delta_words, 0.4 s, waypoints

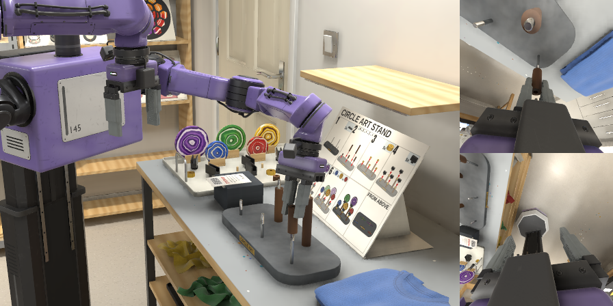R -188 306 1158, 0 100 0, -60 0 -80, 94. L 137 510 1201, -17 96 -21, 78 0 -62, 20. Base. Camera 665, 0 30 95, 100 0 0

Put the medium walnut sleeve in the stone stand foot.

R right 0 L down 66 close 8
